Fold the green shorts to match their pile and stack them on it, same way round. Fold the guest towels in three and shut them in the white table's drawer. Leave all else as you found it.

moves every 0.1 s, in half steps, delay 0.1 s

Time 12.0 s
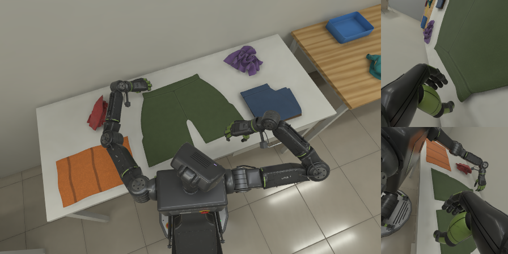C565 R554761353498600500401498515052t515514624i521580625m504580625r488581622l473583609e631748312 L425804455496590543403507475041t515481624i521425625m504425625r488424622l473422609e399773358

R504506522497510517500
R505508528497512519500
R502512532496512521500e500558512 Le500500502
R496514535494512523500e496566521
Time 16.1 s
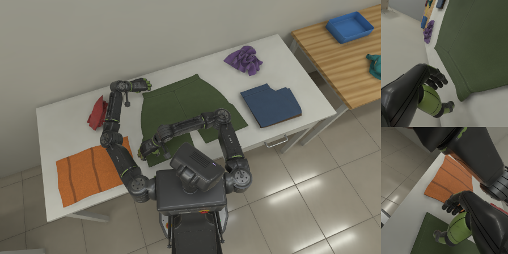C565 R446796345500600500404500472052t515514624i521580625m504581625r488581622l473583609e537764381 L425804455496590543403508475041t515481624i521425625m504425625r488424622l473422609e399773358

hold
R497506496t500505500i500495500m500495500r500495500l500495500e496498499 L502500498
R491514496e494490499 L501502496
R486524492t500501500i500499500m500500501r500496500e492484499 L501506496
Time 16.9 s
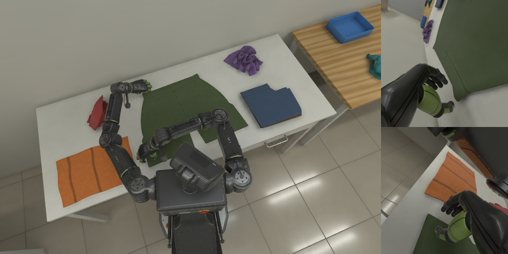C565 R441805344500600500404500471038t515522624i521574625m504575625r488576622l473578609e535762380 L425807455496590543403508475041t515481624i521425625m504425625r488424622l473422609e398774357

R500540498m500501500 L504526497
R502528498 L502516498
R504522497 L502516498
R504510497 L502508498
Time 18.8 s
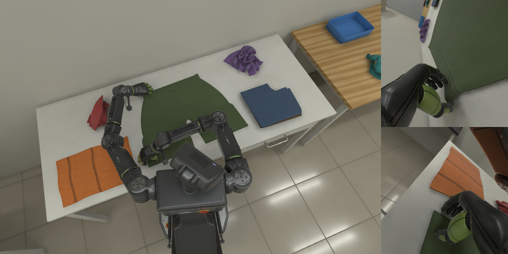C565 R441815344500600500404500471041t515519624i521574625m504575625r488576622l473578609e535768380 L425814455496590543403507476041t515481624i521425625m504425625r488424622l473422609e399778357

L502502502
L500502500
L500504500
hold
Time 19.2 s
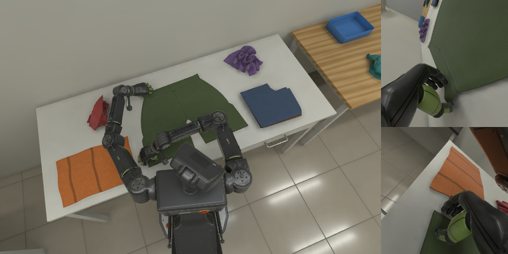C565 R441815344500600500404500471041t515519624i521574625m504575625r488576622l473578609e534768380 L425815455496590543403508476041t514481624i521425625m504425625r488424622l473422609e400778358

Rt500499500 L502502500t501501500
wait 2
Rt500504500i500499500m500499500r500494500l500494500 Lt501494500i500503500m500501500r500506500l500506500
R506504501t501516497i500493499m500496499 L504504499t502479496i500511498m500505499
Rt500505500i500496500m500495500r500496500l500496500 L508504501t504465489i499518496m500509498r500505500
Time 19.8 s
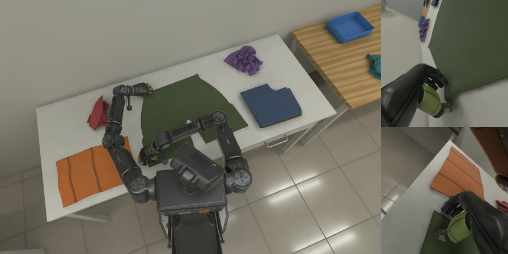C565 R441815344500600500404500471040t515520624i521574625m504575625r488573622l473574609e534768380 L425815455496590543403507476037t514479624i521426625m504426625r488427622l473426609e400778358

R506502501t500503500m500499500r500497500l500497500 L508502501t505462484i499522494m500512497r500504500l500503500
R506500499t501512497i500493499m500496499r500496500l500497500 L506502499500500502500i500519494m500511497r500506500l500505500
R508502501t503528490i499484496m500492498l500496500 L504502499t501489495i500514496m500508499r500507500l500507500
R508502501t505536483i499479493m500488496r500497500 L506502499t501488495i500515496m500507499r500506500l500506500
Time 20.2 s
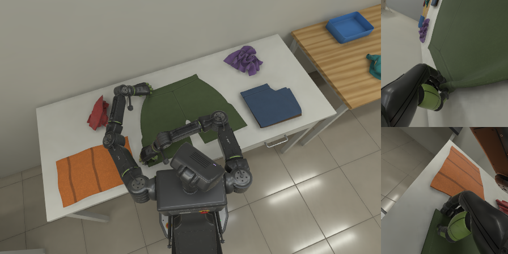C565 R442815344500600500404500472020t515533622i521566624m504570624r488568622l473570609e535768380 L426815456496590543403507476000t518451616i521438623m504437622r488434622l472432609e400778358

R507502503t504526487i500484494m500489497r500496500l500496500 L508504499t501490496i499514496r500504500l500505500
R507500503t502515493i500487496m500492499r500495500l500495500 L508504501t501486494i499517495m501506499r500504500l500504500
R506500501t502514494i499486495m500495500r500495500l500495500 L508504501t501488495i499515495r500504500l500503500
R506500501t498481509i500503503m500502504 L508506499t502481490i500520493m500506499l500503500
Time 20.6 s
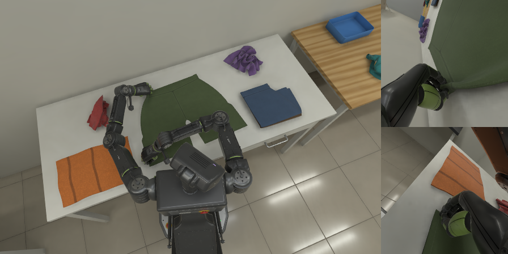C565 R443816345500600500404500471000t517553616i521558623m504557621r488563622l472564609e537769380 L427815456496590543403508476000t517451618i520438625m504443623r488440622l472438609e401778359

R506500501i500501502 L508506499t502482491r500503500l500503500
R509502502t499486507i501500502m500500503r500497500l500497500 L508506499t503479488i499522491m500505498
R509504502t500500501i500499500m500501501r500495500l500495500 L508508499t504478487i498524490m500504498r500503500l500503500
Rt502517494i500492497m500497499r500495500l500495500 L508506499
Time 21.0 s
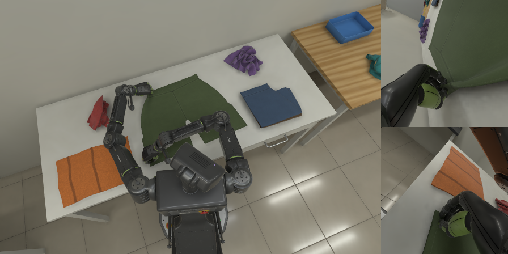C565 R444815345499600500404499471003t515540623i521558625m504557625r488559622l472561609e538768381 L428815456496590543403508476000t515449618i521439625m504448622r488444622l472442609e401778359

R509506502t504530484i499483492m500492496r500496500l500496500 L508504499t506479487
Rt505533480i499481491m501490496 Lt507478487i503526490m501504499r500501500l500501500
R506502501t505527483m501493497 L504504499m501505499r500501500
Lt506477486r500502500l500502500
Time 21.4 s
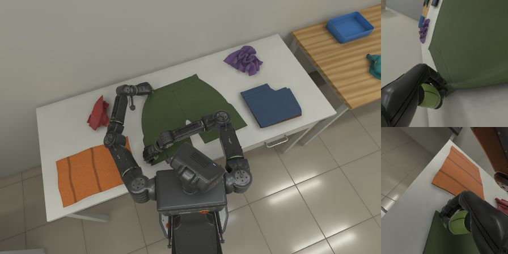C565 R445815345500600500404500471000t514551619i520556624m504554623r488554622l472556609e539769381 L429815456496590544403508476000t515448618i520438626m504448622r488446622l472444609e401778359

R500498498500500500500t501492505i502499501m499499502r500494500l500495500 L502498498500500500500i499527488m501504498
R500498498i502498501 Lm501504498r500502500
Rt501494504i501497500m500498501r500494499l501495500
Rt500500502i500495500m500496501l501497500 Lt504478486
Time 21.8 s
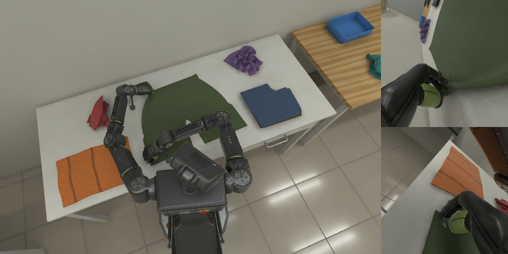C565 R445815345499600500404499471000t515546623i521556626m504553625r487549622l472552609e539769381 L429815457497590544403508476000t516447618i522438626m505450622r488448622l472446609e401778359

Ri500494500m500496500
Ri500493499m500495500
Ri500491498
Rt502519493i499488495m501495497
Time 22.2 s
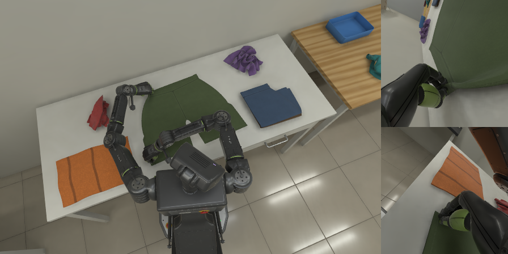C565 R445815345499600500404499471000t515545625i521554627m504550626r487547621l473549609e539768381 L429815457496590544403508476000t516447618i522438626m505450622r488448622l472446609e401778359

R504504499t505535483i498480491m501491495
Rt507544473i497475487m501488493
Rt507540475
hold
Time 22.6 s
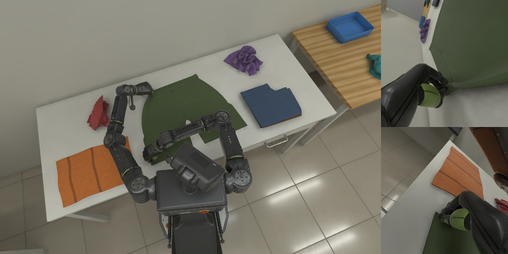C565 R445815345499600500404499471000t514551623i521553626m504548625r487547621l473549609e539768381 L429815457496590544403508476000t516447618i522438626m505450622r488448622l472446609e401778359

Ri497474487
hold
hold
hold
hold
hold
Ll500501500
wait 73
R502500498t506533481i497479490m500492495r500503501l499502501
R502498498t502507495i499497497m499508499r499513502l497513502
R502494500t501476502i500518500m499527503r499530502l498524501
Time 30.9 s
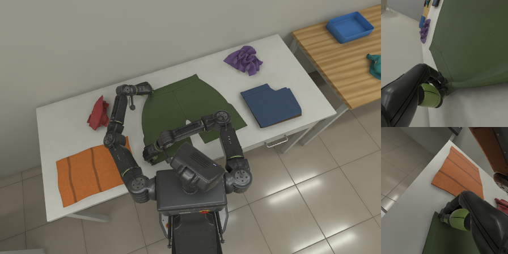C565 R445815345500600500404499471000t515551623i522554626m505549625r487549622l472551610e539768381 L429815457496590544403508476000t516447618i522438626m505450622r488448622l472447609e401778359

R502490500502500498500t501467502i500524499m499528502r499529500l500525500
R504488499m500518500r501518498
R504488499502500498500t499480499i499512499m500509498r501507498l502510499
R502490502l502506498
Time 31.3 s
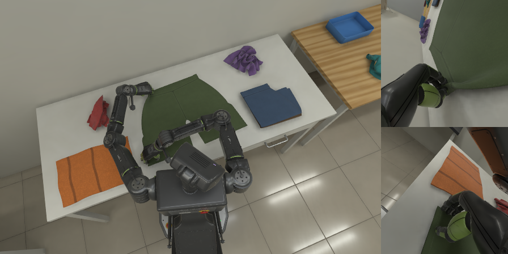C565 R445813346501600500404501471041t516521625i522578626m504576626r487579622l471578611e538767381 L429815457497590544403508476000t516447618i522438626m505450622r488448622l472447609e401778359

R502490500502500498500l501504499
R504492499t500498500
R504494501502500498500
R504498501501500496500
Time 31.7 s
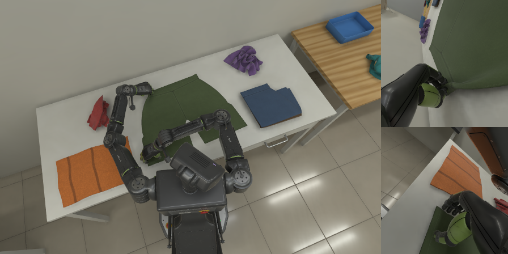C565 R446812346503600501404503471052t515513624i521581625m504580625r487581622l472583609e538765381 L429815456497590544403508476000t516447618i522438626m505450622r488448622l472447609e401778359

R504498501
R504498501
R505496503502500498500
R504498501
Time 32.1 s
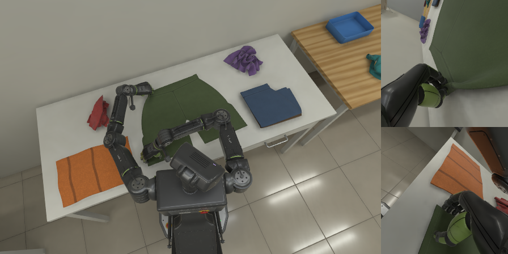C565 R446812347505600502404505471052t515513624i521581625m504580625r487581622l472583609e538765381 L429815457497590544403508476000t516447618i522438626m505450622r488448622l472447609e401778359

R504498499
hold
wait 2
R502502500
R502506500
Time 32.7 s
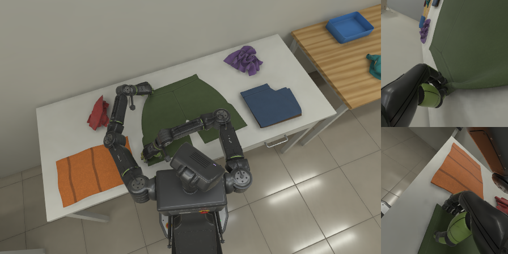C565 R447812347506600502404506471052t515513624i521581625m504580625r487581622l472583609e538764381 L429815457497590544403508476000t516447618i522438626m505450622r488448622l472447609e401778359

R500508500
R500506500
R502506498
R502506498500500498500
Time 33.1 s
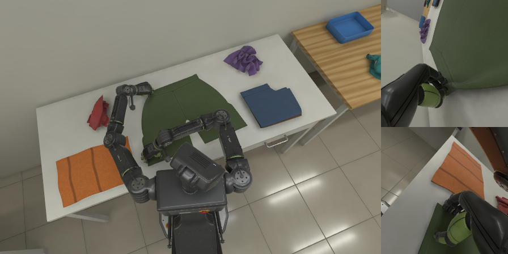C565 R446813347506600502404506472052t515513624i521581625m504580625r487581622l472583609e538765381 L429815457497590544403508476000t516447618i522438626m505450622r488448622l472447609e401778359

hold
hold
hold
R502500500
R502504500
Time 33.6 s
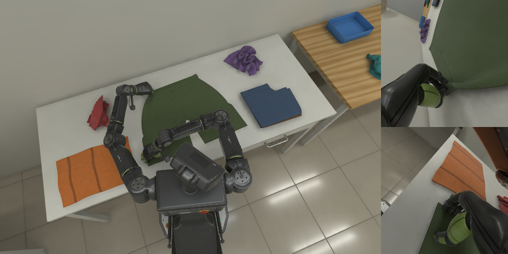C565 R446814347506600502404507472052t515513624i521581625m504580625r487581622l472583609e537766381 L429815457497590544403508476000t516447618i522438626m505450622r488448622l472447609e401778359

R504506499
R504508499
Rm500501501
R504506499
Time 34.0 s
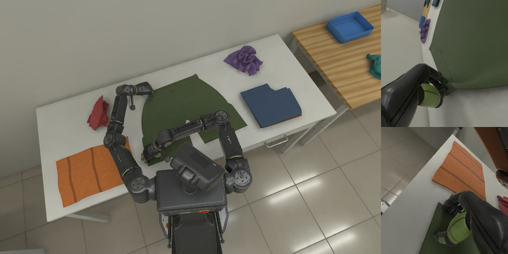C565 R446815347506600502404506471052t515513624i521580625m504580625r487581622l472583609e538766381 L429815456496590544403508476000t516447618i522438626m505450622r488448622l472447609e401778359

hold
Rm500502501
hold
Ri500500501
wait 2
R504506499500500500500m500503501
hold
R504504499498502502500m500503502
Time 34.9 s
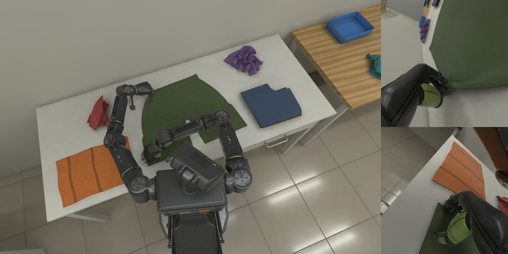C565 R446815347505600502404505471052t515513624i521580626m504580625r487581622l472583609e538767381 L429815456496590544403508476000t516447618i522438626m505450622r488448622l472447609e401778359

hold
R504506499500500500500
R502506500500500500500i499500499
hold
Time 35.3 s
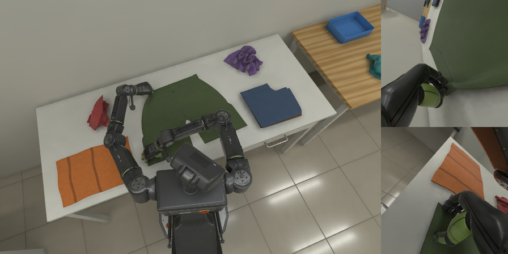C565 R446815347502600501404503472052t515513624i521580626m504580626r487581622l472583609e539767381 L430815456496590544403508476000t516447618i522438626m505450622r488448622l472447609e401778359

hold
Rm499503500
Ri501500500
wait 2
Rt500506500i500497500m500499500r500494500l500494500
R506506499t501518498i500491500m500496500
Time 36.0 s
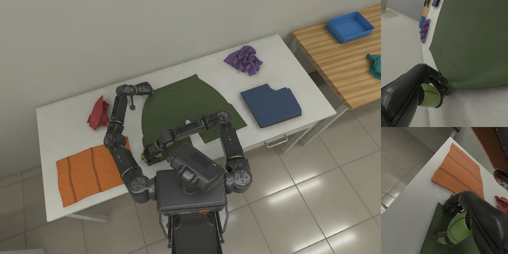C565 R446815347502600501404502472052t515513624i521580625m504580625r487580622l472583609e540768381 L429815456496590544403508476000t516447618i522438626m505450622r488448622l472447609e401778359

Rt502532493i499484498m500491499
R508506501t504539486i499479495m501487497r500496500l500496500
Rt503527489i500482495m501487498r500493500l500493500
R508502499t501508498i500491498m500492500r500491500l500491500
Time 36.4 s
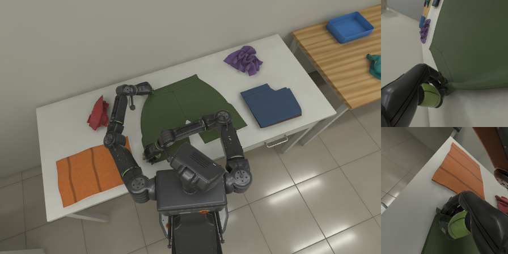C565 R447816348502600501404502472003t517547616i520563623m504569622r487573622l472575609e540768381 L429815457497590544403508476000t516447618i522438626m505450622r488448622l472447609e401778359

R506502499t500500501i500494499r500494500l500494500
R506504501t499490505i500500501m500501502r501500500l501500500
R508506501t499481507i500505502m500504502r500503500l500503500
R508506501t499479506i500508502m500505502r500504500l500503500
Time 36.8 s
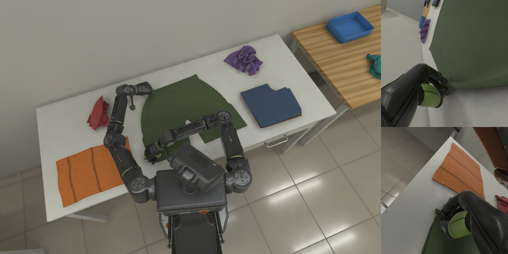C565 R448815348502600501404502472007t516542620i521562624m504565623r488567622l473569610e541768381 L429815456496590544403508476000t516447618i522438626m505450622r488448622l472447609e401778359

R508506501t499487503i500505502m500502502r499500500l500500499
R508506501t499490502i501504502m500502502r500499500l500499500
R509508502t500502500i501500500r500494500l500495500
R509508502t501516496i500494498m500497499l500495500
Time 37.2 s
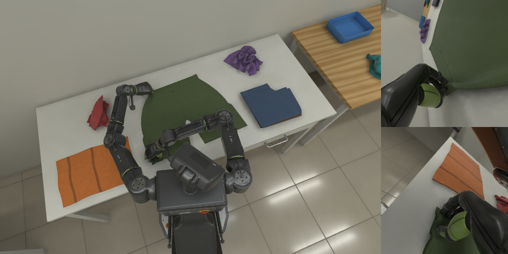C565 R449815348502600501404502472025t515527624i521567626m504568625r487568622l472570609e542768381 L429815456496590544403508476000t516447618i522438626m505450622r488448622l472447609e401778359

R508506501t503529490i499486496m500493498
Rt505536482i499481493m500490496r500498500
R506504501t504526486i499484494m500492498r500497500l500498500
R508504501i499483494m500492498r500497500l500497500
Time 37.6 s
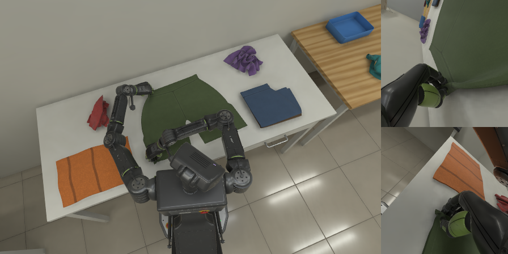C565 R449815348502600501404502472000t516546619i521560623m504562623r487563622l472565609e543768381 L429815456497590544403508476000t516447618i522438626m505450622r488448622l472447609e401778359

R508504501t504524486r500497500l500497500
R508506501t505525485i500481493m501491497r500497500l500497500
R509506502t505526485i501480492m501491497r500497500l500497500
hold
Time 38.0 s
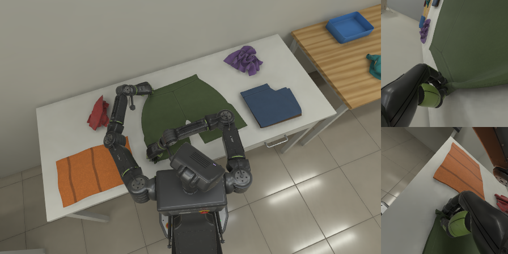C565 R450815349502600501404502472000t515546620i520561624m504561624r487560622l472561609e543768382 L429815456496590544403508476000t516447618i522438626m505450622r488448622l472447609e401778359

R508506501t504527484m500490496r500498500
R508506501i497480492l500499500
hold
R506506501m500489496
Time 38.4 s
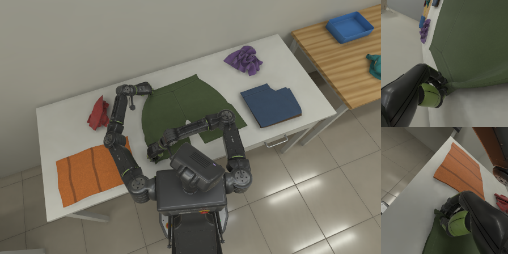C565 R451815349502600501404502472000t517547620i523560624m504561624r487558622l472559609e544768382 L429815456496590544403508476000t516447618i522438626m505450622r488448622l472447609e401778359

Rt504527484i497479492r500499500
Rl500499500
Ri499478491m501489496r500498500
Rt506528483
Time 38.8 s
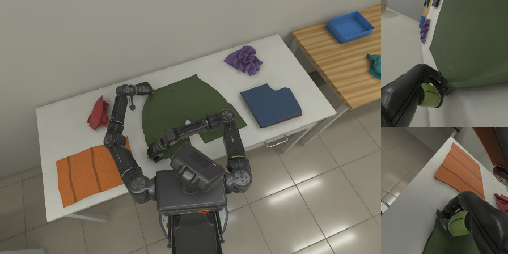C565 R451815349502600501404502472000t514547620i517561625m503560624r487557622l472559609e545768382 L429815456496590544403508476000t516447618i522438626m505450622r488448622l472447609e401778359

Rl501499500
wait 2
R504496501 L502496498
R507486503 L502492498
R509468502 L504484499
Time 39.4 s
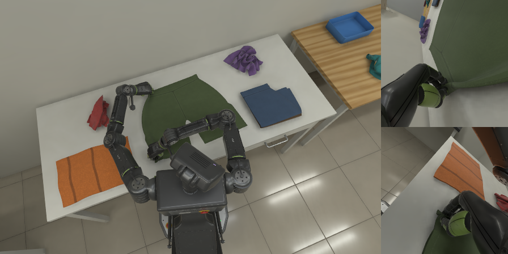C565 R452815349503600501404503472000t514547620i516561625m503560624r487556622l473557609e545768382 L429814456496590544403508476000t516447618i522438626m505450622r488448622l472447609e401778359

R511454502i503477491 L506478499t503484491i498524490m500502499
R513446504 L508474499t502491496i498520493m500500501
R515444505t507529483r500499500 L506474499t500498500i496515495m499498502
R518444507m501489496l500499500 L506474499r500501500
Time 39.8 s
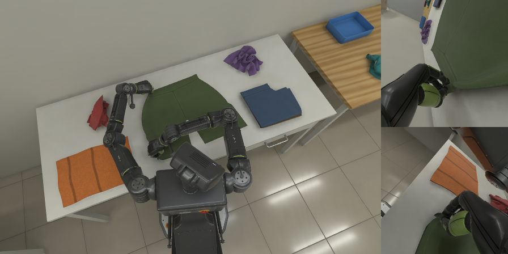C565 R454805350503600501404503472000t514546620i516560625m503559624r487556622l473557609e546764382 L430810457496590544403508476000t516446618i525440626m505450622r488448622l472447609e401777359

R518444507i504477490 L506474499t502497499i496515495l501501500
R520446507t506530482r500499499 L506474501
R520448509i504476490 L508474501t502497499
R522448510r500499500 L508476501
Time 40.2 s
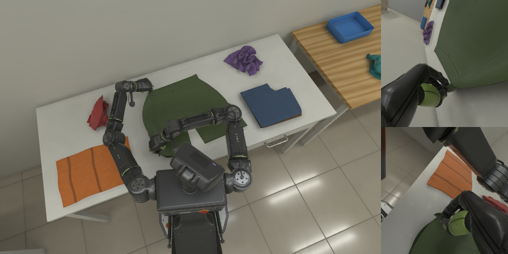C565 R457794352503600501404503472000t514547621i516561625m503559625r487555622l473556609e550758382 L431806457496590544403508476000t515447618i524440626m504450623r488449622l473447609e401774360

R524448510m501488495l500499500e520470498 L508476501
R526448509r500499500 L508478501
R528450511t505530481i501475489 L510480500
R531452515r500499500 L510480500
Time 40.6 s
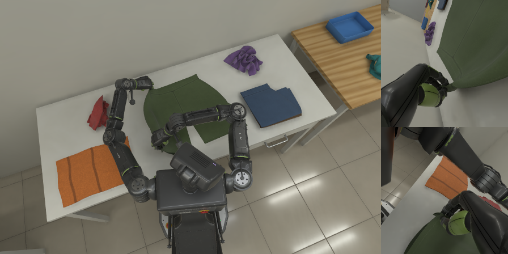C565 R462783354503600501404503472000t516547621i519561626m503559625r487554622l473556609e554752382 L432801457496590544403508476000t514447618i524440626m504450623r488449622l473448609e402772361

R533454514 L510478500
R535456514 L510478500
R537458513 L510480500
R539460513 L511480502
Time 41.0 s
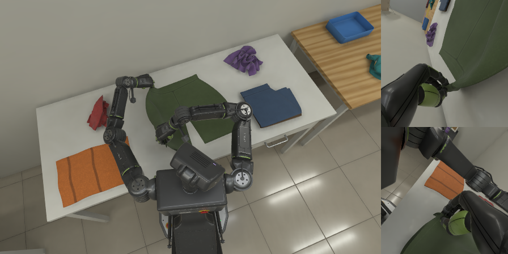C565 R469774358503600501404503472000t515547621i518561625m503559625r487554622l473555609e560749381 L434797458496590544403508476000t514447618i524440626m504450623r488449622l473448609e403770362

R539462515 L513480502
R542464517 L514480501
R544464516 L513482502
R544468516 L513484502
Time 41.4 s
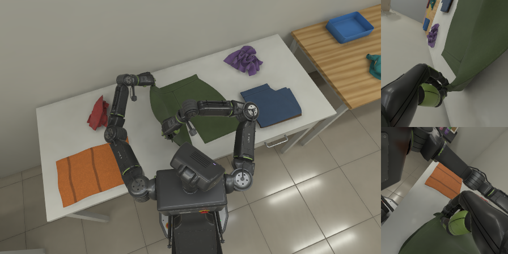C565 R478766361503600500404503472000t515547621i518561625m503559625r487554622l473555609e567747380 L437794459496590544403508476000t514447618i524440626m504450623r488449622l473448609e405768363

R539472515e533492492 L513484502
R530478511e523488492 L511486502
R524486508 L508490501
R513492504502500500500 L506494499
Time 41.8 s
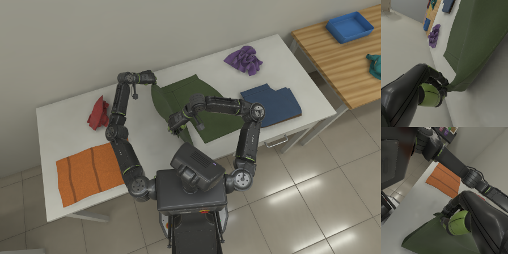C565 R485761364503600500404503472000t515547621i518561625m503559625r487554622l473555609e573745378 L439791460496590544403508476000t514447618i524440626m504450623r488449622l473448609e407766364

hold
hold
hold
hold
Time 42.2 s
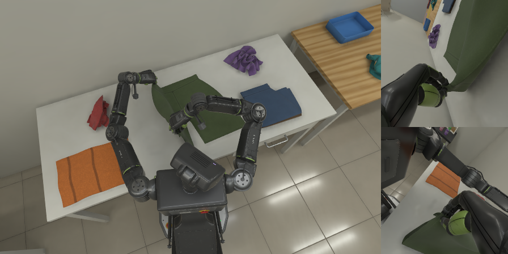C565 R486760365503600501404503472000t515547621i518561625m503559625r487554622l473555609e575745378 L439791460496590544403508476000t514447618i524440626m504450623r488449622l473448609e407766364

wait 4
B502494500
B506482500
B511468501
B515457501
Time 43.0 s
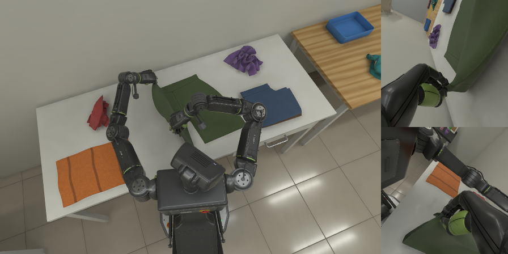C565 R487760365503600501404504472000t515547621i518561625m503559625r487554622l473555609e578745379 L440791461497590544403508476000t514447618i524440626m504450623r488449622l473448609e410766366

B517448501
B519443501
B519442501
B519445501
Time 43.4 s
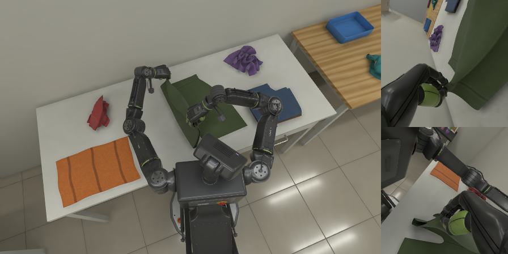C565 R510761375503600501404503472000t515547621i518561625m503559625r487554622l473555609e598745388 L462791470496590544403508476000t514447618i524440626m504450623r488449622l473448609e431766374

Lm501500500 B516452501
B513461500
B509473500
B505486500
